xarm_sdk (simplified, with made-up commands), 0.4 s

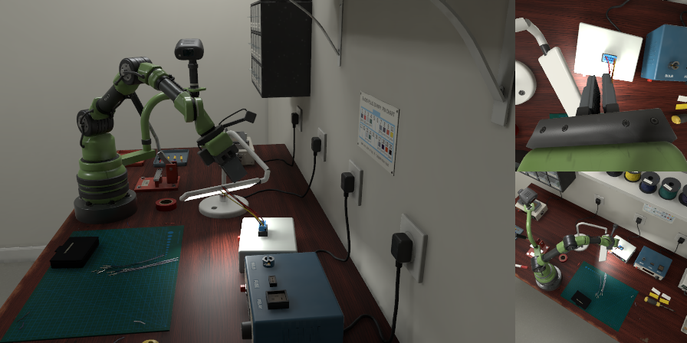R 474 67 201, 42 32 -85, 82 -52 21, 8. Camera 1152 -668 543, -61 73 -32, 77 64 -2
arm.set_servo_cartesian([474.0, 66.6, 201.0, 165.9, -28.8, 64.4])
arm.set_gripper_position(74)

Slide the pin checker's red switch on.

arm.set_servo_cartesian([418.3, 73.3, 200.8, 163.1, -2.7, 95.8])
arm.set_gripper_position(8)
